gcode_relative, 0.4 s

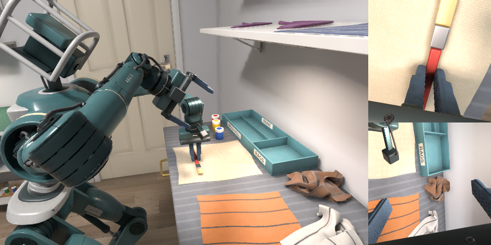R 452 -138 271, 74 20 -64, 62 16 77, 110. L 460 6 17, 1 0 -100, -100 -1 -1, 13. Base. Camera 345 -774 498, 9 92 -39, 99 -13 -7

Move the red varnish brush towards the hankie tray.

T2 G91 G1 X0.0 Y0.0 Z0.0 A0.0 B0.0 C0.0 S30.1
